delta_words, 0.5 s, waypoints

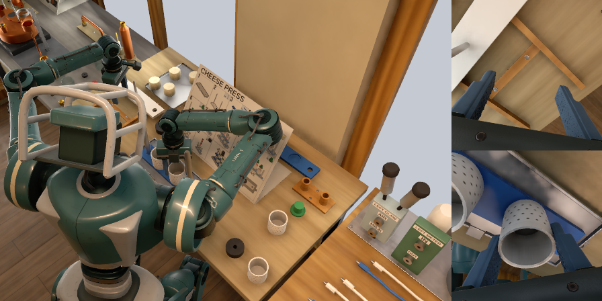R -163 1144 819, 1 98 -18, 100 0 4, 57. L -390 1082 1125, -1 100 -2, -26 -2 -96, 73. Base. Camera 1213, 0 78 62, 100 0 0

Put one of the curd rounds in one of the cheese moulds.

R up 5 tipaway 0 open 16 L right 0 B500500500
